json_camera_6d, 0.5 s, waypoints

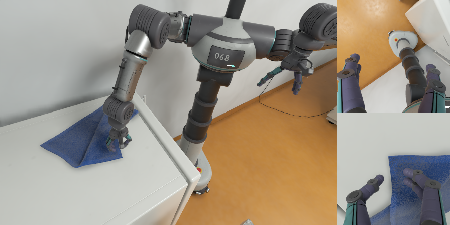R -169 114 559, -20 73 66, -89 15 -43, 26, tips 0 -19 96, 8 18 97, -8 18 97. L 314 -74 475, -9 71 70, -98 -21 8, 83, tips 0 50 96, 8 -49 97, -8 -49 97. Camera 537, 9 -71 -70
{"right": {"position": [-0.169, 0.114, 0.559], "rotation": [0.408, 0.670, -0.620, -0.891, 0.146, -0.429], "gripper": 0.026, "thumb": [0.000, -0.019, 0.096], "index": [0.008, 0.018, 0.097], "middle": [-0.008, 0.018, 0.097]}, "left": {"position": [0.314, -0.074, 0.475], "rotation": [-0.198, 0.677, -0.709, -0.976, -0.205, 0.077], "gripper": 0.083, "thumb": [0.000, 0.050, 0.096], "index": [0.008, -0.049, 0.097], "middle": [-0.008, -0.049, 0.097]}}

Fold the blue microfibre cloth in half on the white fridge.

{"right": {"position": [-0.168, 0.114, 0.559], "rotation": [0.408, 0.670, -0.620, -0.891, 0.146, -0.429], "gripper": 0.025, "thumb": [0.000, -0.019, 0.096], "index": [0.008, 0.018, 0.097], "middle": [-0.008, 0.018, 0.097]}, "left": {"position": [0.303, 0.012, 0.559], "rotation": [-0.198, 0.677, -0.709, -0.976, -0.205, 0.077], "gripper": 0.083, "thumb": [0.000, 0.050, 0.096], "index": [0.008, -0.049, 0.097], "middle": [-0.008, -0.049, 0.097]}}
